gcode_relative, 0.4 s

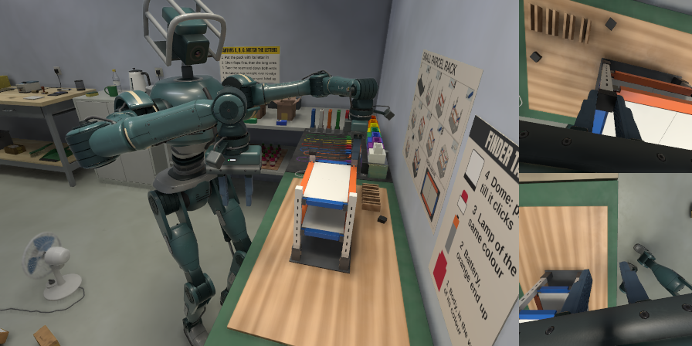R 519 -209 305, 0 0 -100, -75 -66 0, 41. L 534 286 264, 0 0 -100, 47 -88 0, 24. Base. Camera 955 -553 645, -65 62 -45, 70 72 -3

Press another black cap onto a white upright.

T1 G91 G1 X0.0 Y0.0 Z0.0 A0.0 B0.0 C0.0 S41.1
T2 G91 G1 X0.5 Y0.1 Z-6.9 A0.0 B0.0 C0.0 S0.1
